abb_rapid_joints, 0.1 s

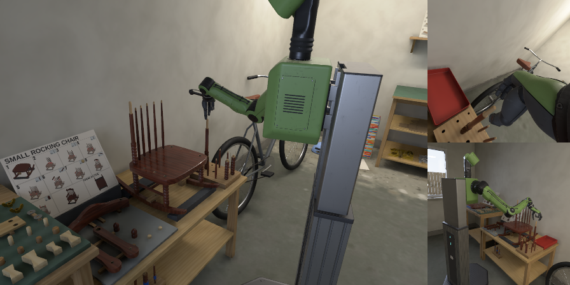R joints 28 41 82 -96 63, 523 -552 340, 1 -6 -100, 20 -98 6, 43, tips 15 18 125, 23 76 125, 6 76 125, -10 40 66. Torso joints 764. Base. Camera 17 917 838, 27 -88 -39, -95 -31 3
MoveAbsJ [28.3,41.2,81.5,-95.9,62.8], vmax, fine, tool0;
g_MoveTo 42.8;
Set_thumb [15.3,18.1,124.8];
Set_index [23.3,76.0,124.9];
Set_middle [6.5,76.0,125.2];
Set_ring [-9.7,40.4,66.0];
Set_torso [763.8];
Set_base [0.0,0.0,0.0];

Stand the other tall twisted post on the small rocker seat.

MoveAbsJ [23.9,40.4,79.1,-88.6,64.4], vmax, fine, tool0;
g_MoveTo 42.9;
Set_ring [-9.7,40.4,66.1];
